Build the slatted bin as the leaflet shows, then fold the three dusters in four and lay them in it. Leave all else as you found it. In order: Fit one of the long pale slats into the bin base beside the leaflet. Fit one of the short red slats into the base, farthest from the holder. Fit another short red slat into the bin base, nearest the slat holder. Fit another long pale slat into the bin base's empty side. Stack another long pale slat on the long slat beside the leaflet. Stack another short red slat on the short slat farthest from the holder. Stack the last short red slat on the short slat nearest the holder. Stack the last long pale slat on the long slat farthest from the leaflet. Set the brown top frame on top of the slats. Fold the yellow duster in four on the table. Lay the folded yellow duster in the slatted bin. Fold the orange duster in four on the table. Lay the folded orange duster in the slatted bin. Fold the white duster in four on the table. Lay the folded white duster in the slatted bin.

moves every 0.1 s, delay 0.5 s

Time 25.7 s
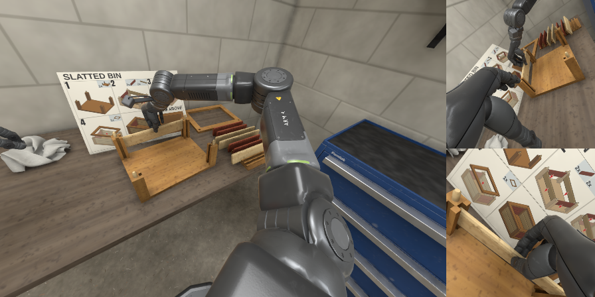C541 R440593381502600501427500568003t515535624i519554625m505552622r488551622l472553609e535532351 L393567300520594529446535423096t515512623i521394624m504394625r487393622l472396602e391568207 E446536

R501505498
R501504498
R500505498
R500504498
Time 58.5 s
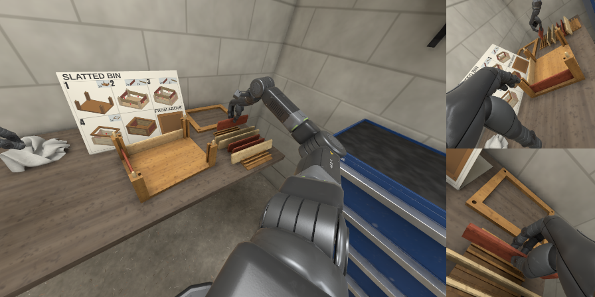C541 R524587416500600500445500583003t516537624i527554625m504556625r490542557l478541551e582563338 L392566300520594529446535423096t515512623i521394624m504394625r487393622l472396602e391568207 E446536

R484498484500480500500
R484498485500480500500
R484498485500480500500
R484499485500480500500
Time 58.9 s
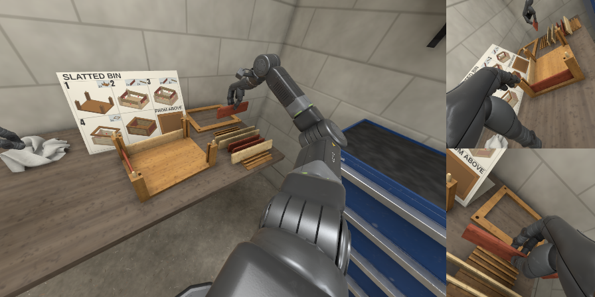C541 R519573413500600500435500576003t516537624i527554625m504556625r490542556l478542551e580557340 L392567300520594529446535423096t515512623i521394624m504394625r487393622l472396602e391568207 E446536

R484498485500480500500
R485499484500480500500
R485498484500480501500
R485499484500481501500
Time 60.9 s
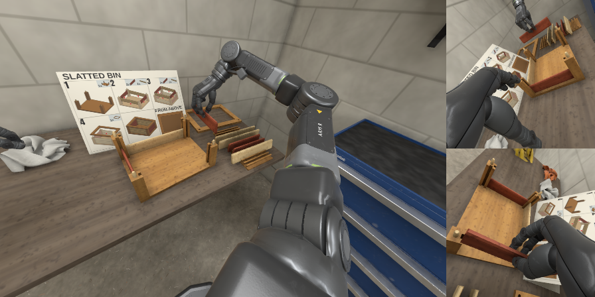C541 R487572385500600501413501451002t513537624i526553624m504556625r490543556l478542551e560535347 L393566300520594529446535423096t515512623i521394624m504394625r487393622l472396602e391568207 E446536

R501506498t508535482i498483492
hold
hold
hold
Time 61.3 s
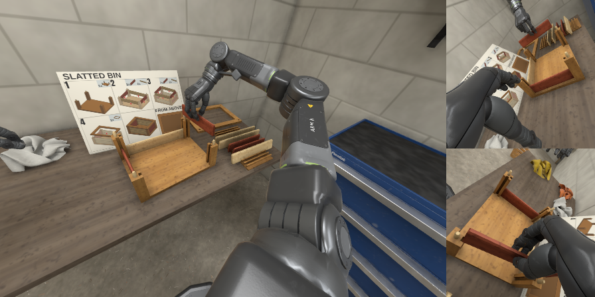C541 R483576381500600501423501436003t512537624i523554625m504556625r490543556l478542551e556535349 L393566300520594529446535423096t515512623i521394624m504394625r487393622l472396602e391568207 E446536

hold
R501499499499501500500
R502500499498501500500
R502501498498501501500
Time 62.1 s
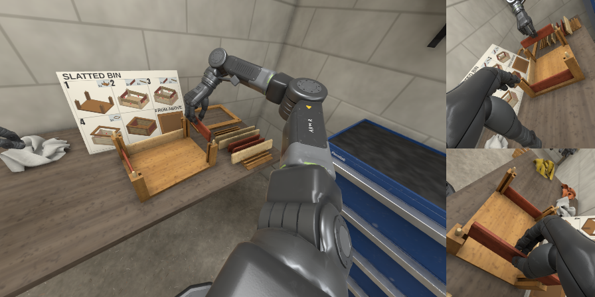C541 R484579381501600500423500437003t514537624i520555625m504554624r490543556l478542551e557536349 L393566300520594529446535423096t515512623i521394624m504394625r487393622l472396602e391568207 E446536

R501502498499501500500
R501504499t504535482i498481491
R500505499
R501507499
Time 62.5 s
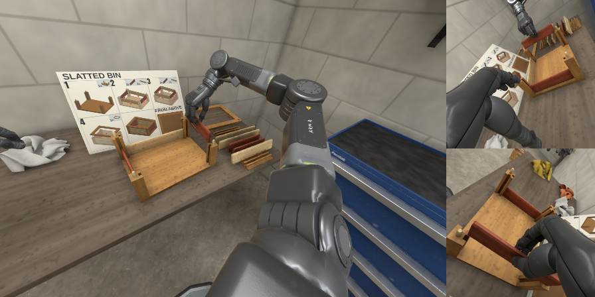C541 R484580381500600497421498438003t514537624i520555625m504554624r490543556l478542551e558536349 L393566300520594529446535423096t515512623i521394624m504394625r487393622l472396602e391568207 E446536

R500498499i501483492
hold
hold
hold
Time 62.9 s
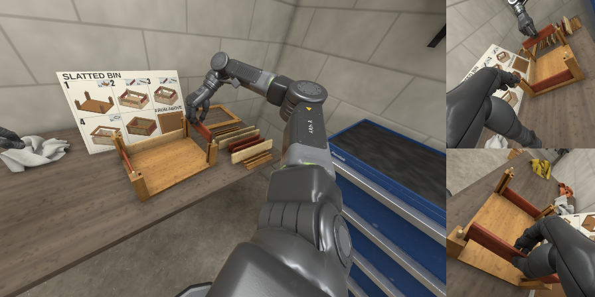C541 R484581381500600496421497439003t514537624i521555625m504555625r490543556l478542551e558537349 L393566300520594529446535423096t515512623i521394624m504394625r487393622l472396602e391568207 E446536

hold
hold
R501498499t503531485i503484493m501486492
R501496499t502526489i503487495m501488494
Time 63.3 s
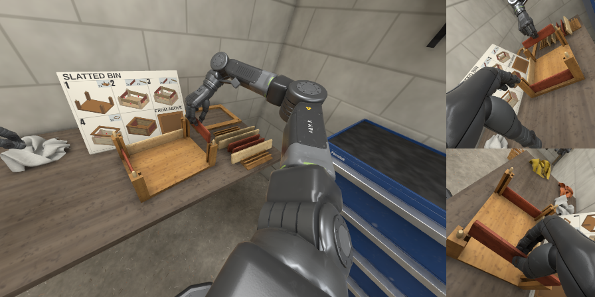C541 R484581381500600496421498439003t514538624i518556625m504555625r490543556l478542551e558537349 L393567301520594529446535423096t515512623i521394624m504394625r487393622l472396602e391568207 E446536

R500495499t501523490i501488495m502490495
R500495498t500521492m501491496
R500496498t500519493i498489496m500492497
Rt500517494i498491497m499493497
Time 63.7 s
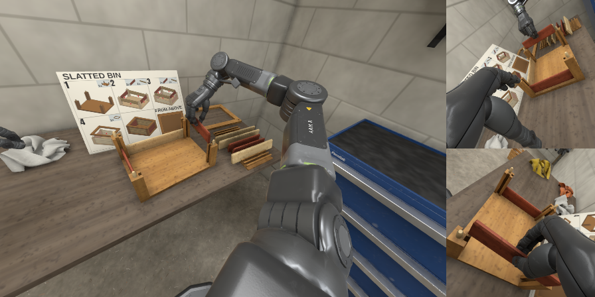C541 R484581381500600496421498439003t514538624i518556625m504555625r490543556l478542551e558537349 L393566300520594529446535423096t515512623i521394624m504394625r487393622l472396602e391568207 E446536

Rt500517494
Rt500516494i499492496
hold
Rt501515495i499493497
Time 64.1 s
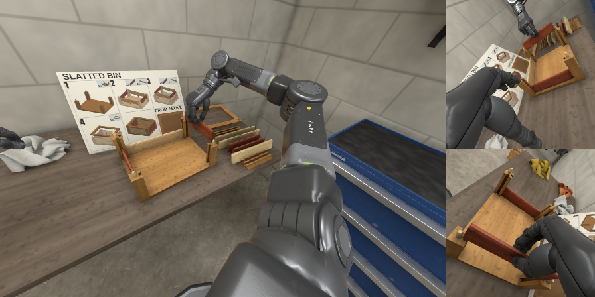C541 R484580381500600496421498439004t514537624i523555625m507556626r490543556l478542551e558536349 L393566300520594529446535423096t515512623i521394624m504394625r487393622l472396602e391568207 E446536

Rm500493497
hold
hold
R500499499500500502500m499494497
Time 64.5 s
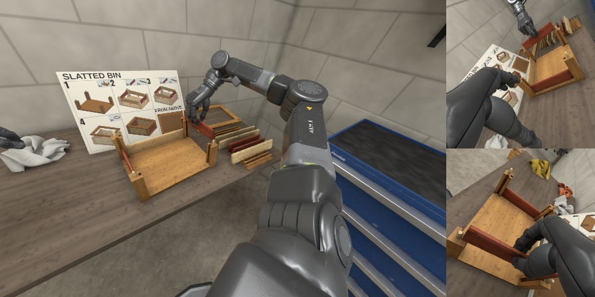C541 R484579381500600496421498439004t513537624i522555625m506556626r490543556l478542551e558536349 L393566300520594529446535423096t515512623i521394624m504394625r487393622l472396602e391568207 E446536

R500500499501501504500
R501500499501502504500
R501500499502502504500
hold
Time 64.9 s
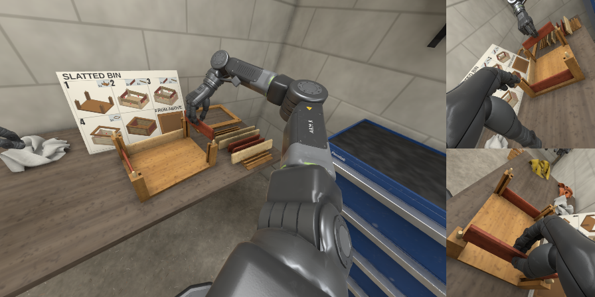C541 R484579381500600496421498439004t514536624i522555625m507556626r490543556l478542551e558536349 L393566300520594529446535423096t515512623i521394624m504394625r487393622l472396602e391568207 E446536

hold
hold
R500499499500501500500
hold
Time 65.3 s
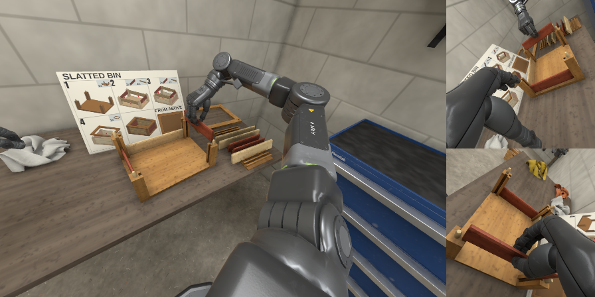C541 R484580381495600498420495441004t514537624i522555625m506556626r490543556l478542551e560538348 L393566300520594529446535423096t515512623i521394624m504394625r487393622l472396602e391568207 E446536

R501500498501502500500t502514495m499493496
R501502498
R501503498
R500504499
R500505499
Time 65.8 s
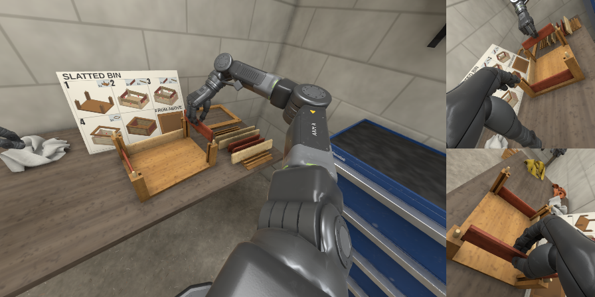C541 R484580381494600498419494442004t514537624i522555625m506556626r490543556l478542551e561539348 L393566300520594529446535423096t515512623i521394624m504394625r487393622l472396602e391568207 E446536

R500505498
R500505499
R500505499
R500505500
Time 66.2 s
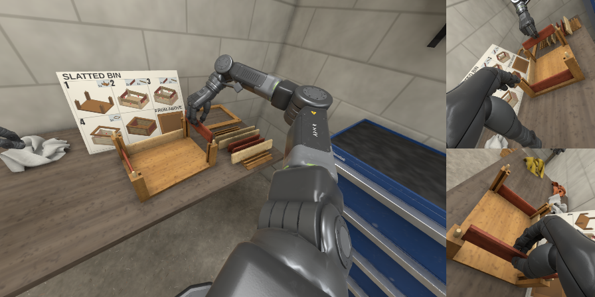C541 R484582381494600499418495442004t514537624i522555625m506556625r490543556l478542551e562539348 L393566300520594529446535423096t515512623i521394624m504394625r487393622l472396602e391568207 E446536

R500505499
R500505499
R500498499
hold
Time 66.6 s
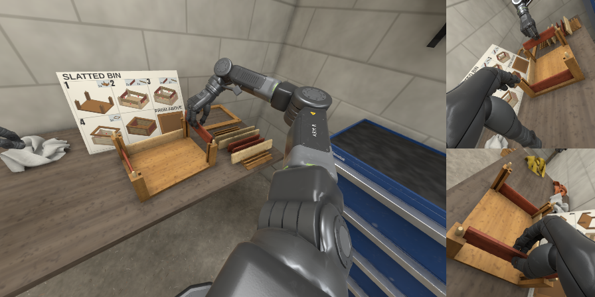C541 R484584381494600499418495442004t514536624i522555625m506556625r490543556l478542551e562540348 L393566300520594529446535423096t515512623i521394624m504394625r487393622l472396602e391568207 E446536

hold
hold
Rt503515495i500494498
hold
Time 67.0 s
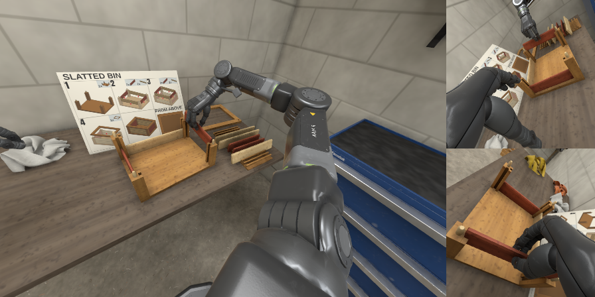C541 R484585382493600499419494442004t514536624i522555625m506556625r490543556l478542551e562540348 L393566300520594529446535423096t515512623i521394624m504394625r487393622l472396602e391568207 E446536

hold
R500497499499500499500
R499495500498500497500
R499495500497500496500
R499495499497500496500
R499495499497500497500t503515495i498493497
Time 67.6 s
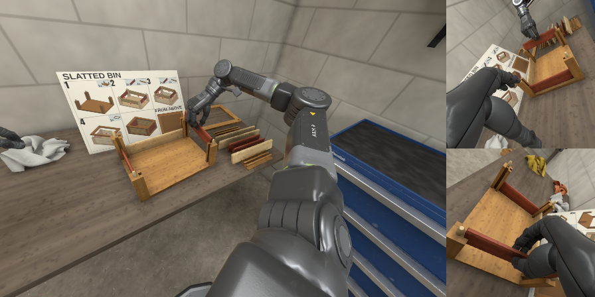C541 R484585381494600499418495442004t514536624i524555625m506556625r490543556l478542551e562540348 L393566300520594529446535423096t515512623i521394624m504394625r487393622l472396602e391568207 E446536

R499495500497499497500
R499495500497500496500
R499495499497500497500
hold
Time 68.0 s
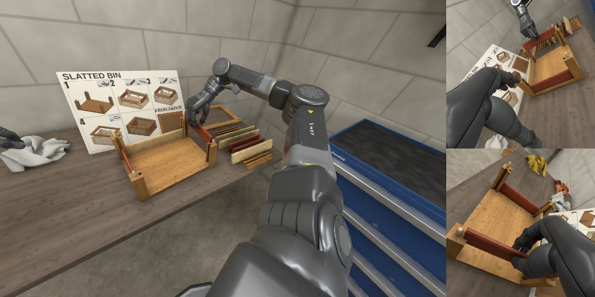C541 R484584382498600496418496443004t514536624i524555625m506556625r490543556l478542551e559538349 L393566300520594529446535423096t515512623i521394624m504394625r487393622l472396602e391568207 E446536

hold
R501498499
hold
hold
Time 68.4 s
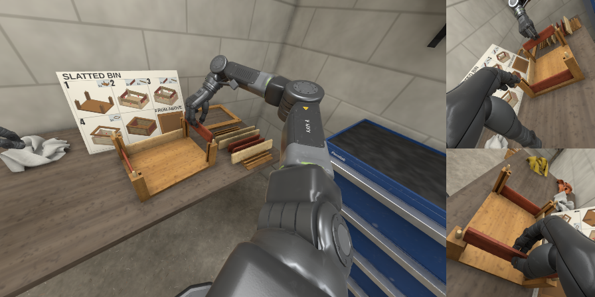C541 R484582382502600492418497442004t514536624i523555625m506556625r490543556l478542551e555536349 L393566300520594529446535423096t515512623i521394624m504394625r487393622l472396602e391568207 E446536

R500499498501500500500
R500499499502499500500
R501499499
R501499499502499501500
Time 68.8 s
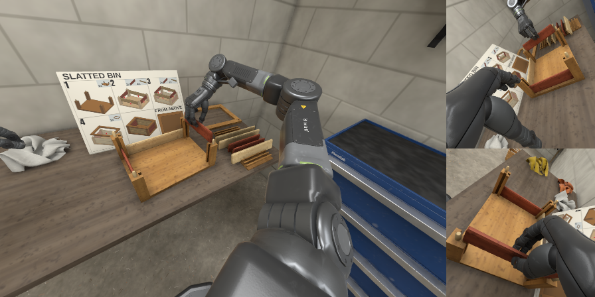C541 R484582382503600491418497442004t514536624i523555625m506556625r490543556l478542551e554536349 L393566300520594529446535423096t515512623i521394624m504394625r487393622l472396602e391568207 E446536

R501501498502500501500
R501502498502500501500
R501503499
R500504499501500500500
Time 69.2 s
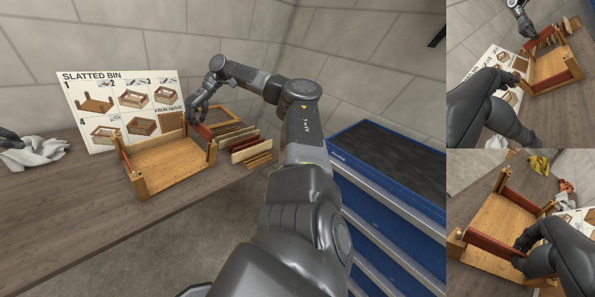C541 R484582382503600492419498442004t514536624i523555625m506556625r490543556l478542551e555536349 L393566300520594529446535423096t515512623i521394624m504394625r487393622l472396602e391568207 E446536

R500505499
R501505499
R501505499
R501505499
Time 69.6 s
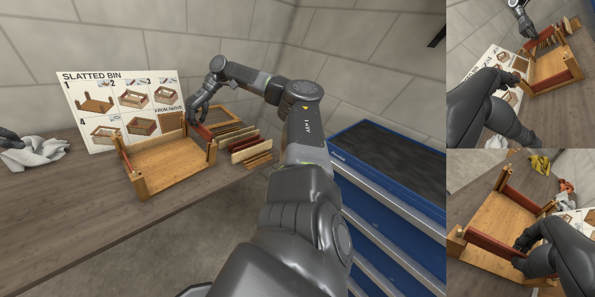C541 R484583382502600494419498441004t514536624i523555625m506556625r490543556l478542551e556537349 L393566300520594529446535423096t515512623i521394624m504394625r487393622l472396602e391568207 E446536

R500505499
R500505500
R500506500
R501505499
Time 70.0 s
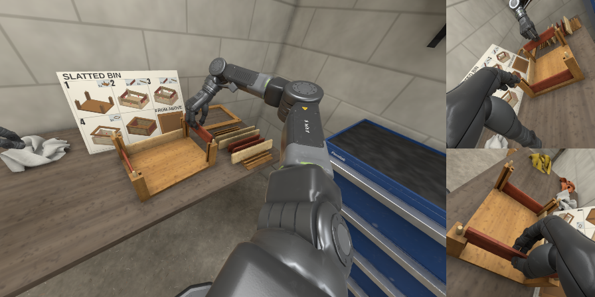C541 R484586382502600495419498441004t515536624i523555625m506556625r490543556l478542551e556537349 L393566300520594529446535423096t515512623i521394624m504394625r487393622l472396602e391568207 E446536

R501505499
R501505499
R500505499
R500505498
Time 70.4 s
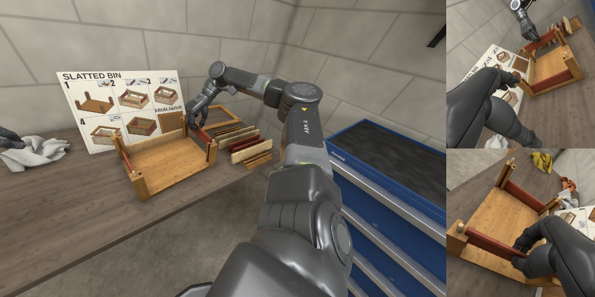C541 R484588382502600495419498441004t515537624i523555625m506556625r490543556l478542551e556538350 L393566300520594529446535423096t515512623i521394624m504394625r487393622l472396602e391568207 E446536

R500504498
R500504499t504515495
R500504499
R500505498
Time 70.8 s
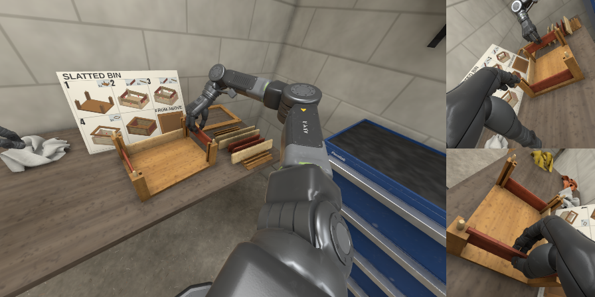C541 R484591382502600495419498441004t515537624i523555625m506556625r490543556l478542551e556539350 L393566300520594529446535423096t515512623i521394624m504394625r487393622l472396602e391568207 E446536

R500505498
R501505499
R500504499
R500504499
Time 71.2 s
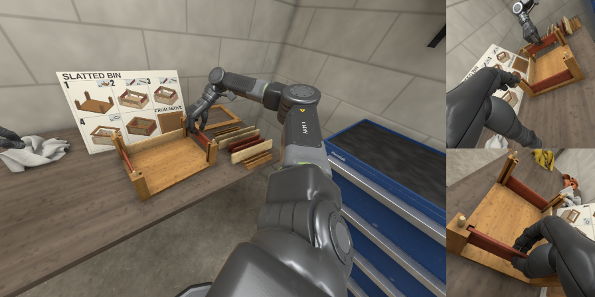C541 R484593382502600495419498441004t515536624i523555625m506556625r490543556l478542551e556540350 L393566300520594529446535423096t515512623i521394624m504394625r487393622l472396602e391568207 E446536

R500505498
R501505498
R501505499
R501504499
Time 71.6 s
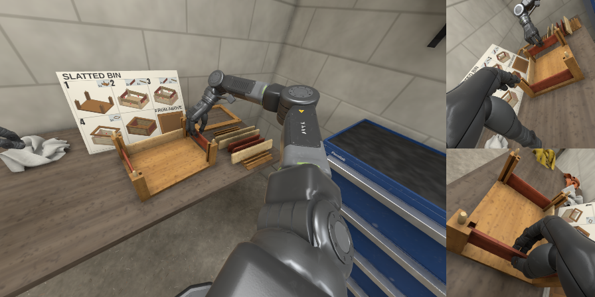C541 R484596382502600495419498441004t515536624i523555625m506556625r490543556l478542551e556540350 L393566300520594529446535423096t515512623i521394624m504394625r487393622l472396602e391568207 E446536

R500504499
R500505498
R500505499
R500505499
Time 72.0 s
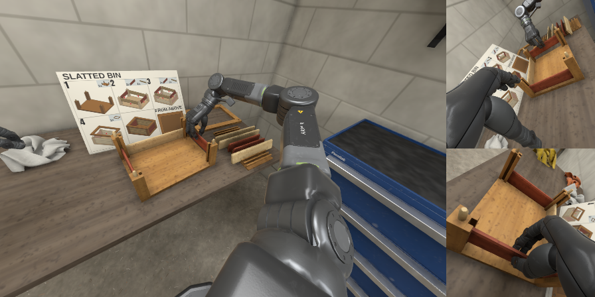C541 R484599382502600495419498441004t515536624i523555625m506556625r490543556l478542551e556541350 L393566300520594529446535423096t515512623i521394624m504394625r487393622l472396602e391568207 E446536

R500504499
R500504498
R500504499
R501505499
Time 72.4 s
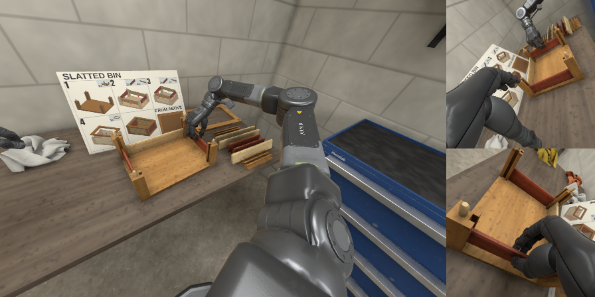C541 R484601382502600495419498441004t515536624i523555625m506556625r490543556l478542551e556542350 L393566300520594529446535423096t515512623i521394624m504394625r487393622l472396602e391568207 E446536

R501505499
R501505498
R500504498
R500504498
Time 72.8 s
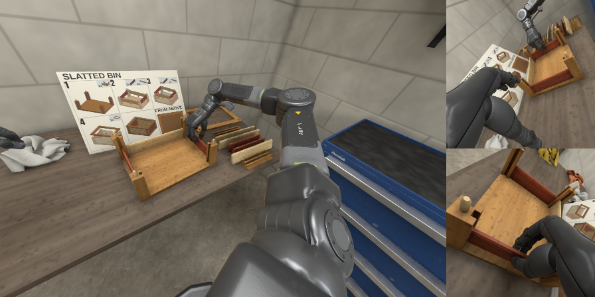C541 R484603382502600495419498441004t515536624i523555625m506556625r490543556l478542551e555542350 L393566300520594529446535423096t515512623i521394624m504394625r487393622l472396602e391568207 E446536

R500503499
R500498499
hold
hold
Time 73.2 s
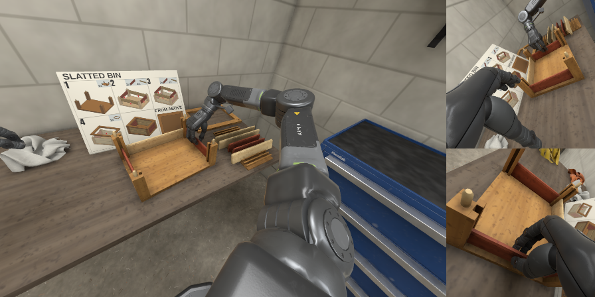C541 R484606382502600495419498441004t515536624i523555625m506556625r490543556l478542551e555543351 L393566300520594529446535423096t515512623i521394624m504394625r487393622l472396602e391568207 E446536

hold
hold
hold
Rt502512496i499495498m500495498
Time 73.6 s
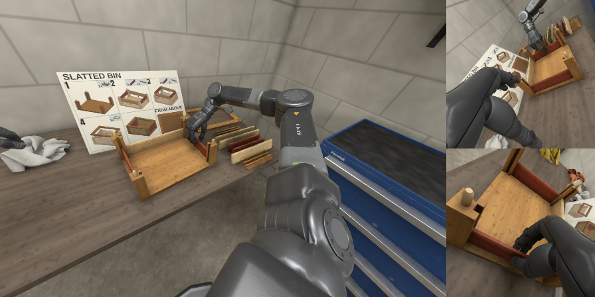C541 R484606383502600495419498441004t515536624i523555625m506556625r490543556l478542551e555543351 L393566300520594529446535423096t515512623i521394624m504394625r487393622l472396602e391568207 E446536

R501499499t501504499i500498500m500498500
Rt500499500i500501500m500501500
Rt500499500i500501500m500501500
Rt500498500i500502500m500502500
Rt500498500i500502500m500502500
Rt500497500i500503500m500503500
R500498498i500503500r500499502l500499501
Ri500503500m500502500r500497503l500498504
Rr500498506l501497504
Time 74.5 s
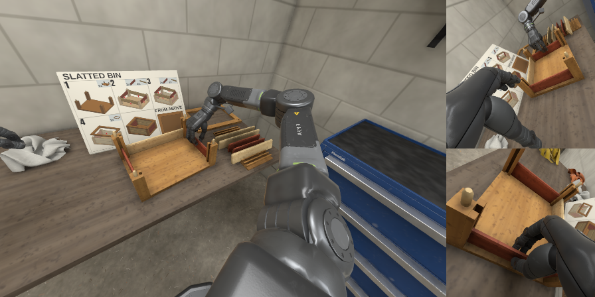C541 R484606382502600495419498441008t515534624i523557625m506558625r490543556l478542551e555543351 L393566300520594529446535423096t515512623i521394624m504394625r487393622l472396602e391568207 E446536

Ri500502500m500501500r500500504l501499505
Rr500500503
Rr500500502l500500502
Rr500500502l500500502
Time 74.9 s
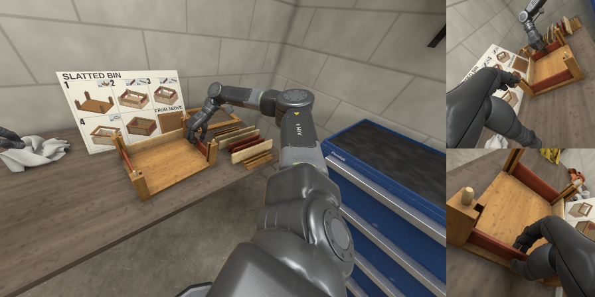C541 R484606382502600495419498441014t515532624i523560625m506561625r490542558l478541552e555543351 L393566300520594529446535423096t515512623i521394624m504394625r487393622l472396602e391568207 E446536

Rr500500502
Rr500500502l500500502
R500493499r500500502
R500483499
R500468499r500499501l501500501
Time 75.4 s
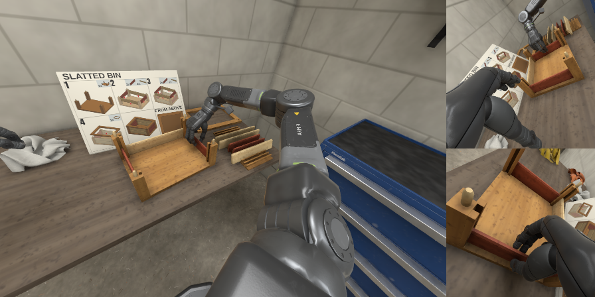C541 R484606382502600495419498441016t515532624i523562625m506562625r490541564l478539558e555543351 L393566300520594529446535423096t515512623i521394624m504394625r487393622l472396602e391568207 E446536

R500455498
R501446498
R501445499500502500500
R504455501500507500500
R509475504500513499500
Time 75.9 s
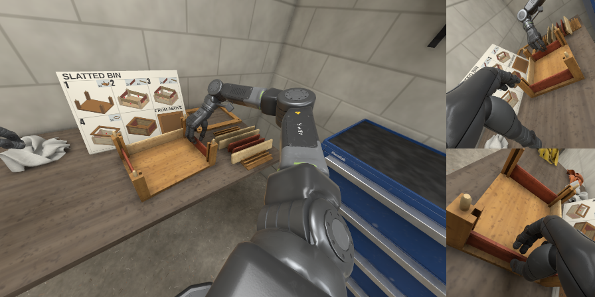C541 R484600382502600495419498441016t515531624i523562625m506562625r490541566l478539559e556541350 L393566300520594529446535423096t515512623i521394624m504394625r487393622l472396602e391568207 E446536

R513491506500517499500
R514498507501519500500
R514499507501520500500
R514499506501520500500
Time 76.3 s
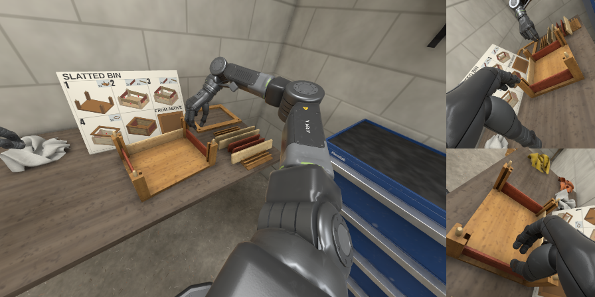C541 R484580383501600495417498444016t515531624i523562625m506562625r490540566l479539560e557536349 L393566300520594529446535423096t515512623i521394624m504394625r487393622l472396602e391568207 E446536

R513499506501520499500
R513498506501520499500
R513498507501519500500
R514499507501519500500
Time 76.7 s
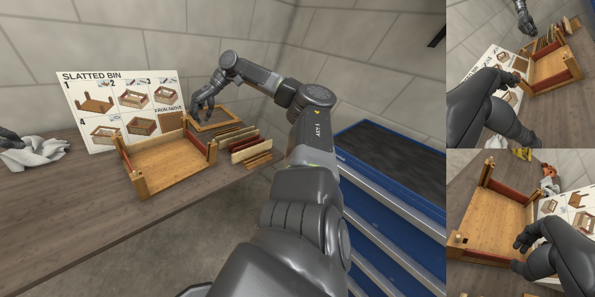C541 R489578386501600495406499467016t515531624i523562625m506562625r490540566l479539560e566539346 L393566300520594529446535423096t515512623i521394624m504394625r487393622l472396602e391568207 E446536

R514499506501519500500
R513498506501520499500
R513498506501520499500
R513498507501520499500
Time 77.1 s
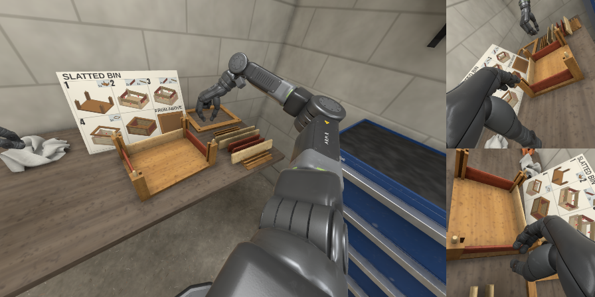C541 R495578389500600496400500493016t515531624i523562625m506562625r490540566l479539560e573545344 L393566300520594529446535423096t515512623i521394624m504394625r487393622l472396602e391568207 E446536

R514499507501520500500
R514499506501519500500
R514498506501519500500
R513498506501519499500
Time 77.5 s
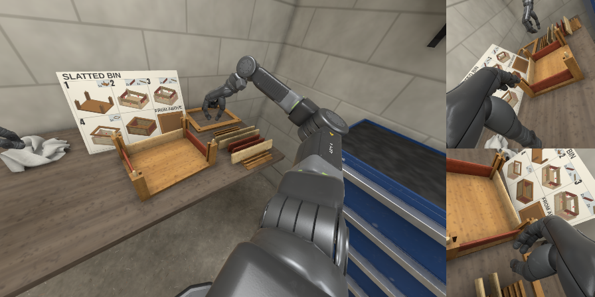C541 R500579392500600497402500520016t515531624i523562625m506562625r490540566l479539560e578553341 L393566300520594529446535423096t515512623i521394624m504394625r487393622l472396602e391568207 E446536

R513498506500520499500
R513499506500520499500
R514499507501520500500
R514499507501519499500
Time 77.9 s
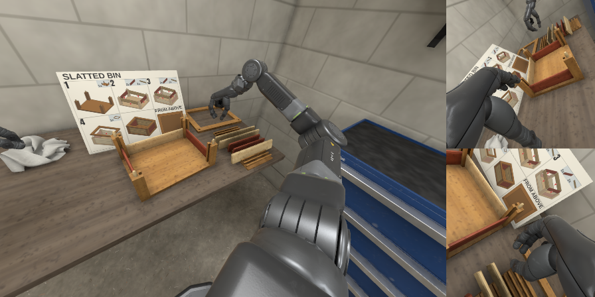C541 R505579395499600498411500546016t515531624i523562625m506562625r490540566l479539560e581560339 L393566300520594529446535423096t515512623i521394624m504394625r487393622l472396602e391568207 E446536

R518503509501518499500
R524513513501516499500e506510494
R531524518501511500500
R535531521500506500500
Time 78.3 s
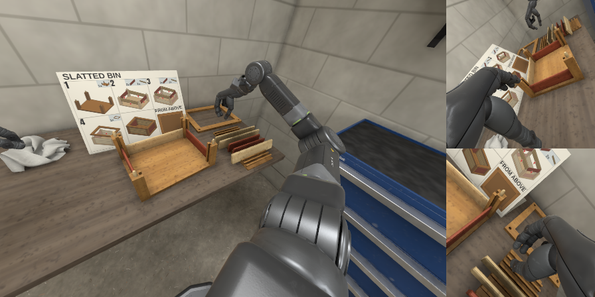C541 R510579399499600499427500568016t515531624i523562625m506562625r490540566l479539560e582564338 L393566300520594529446535423096t515512623i521394624m504394625r487393622l472396602e391568207 E446536

R531533518
R524532513
R514528507
R507521503
